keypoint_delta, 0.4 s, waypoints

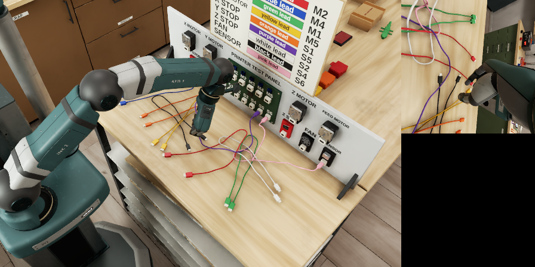R -28 921 758, -38 84 39, -14 37 -92, 14, tips 15 26 124, 15 67 125, 6 43 74. Base. Camera 1009, -1 78 62, 100 1 0

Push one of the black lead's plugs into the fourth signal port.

R493516522526530457508509467t500500500i500500500m500500500 B500500500
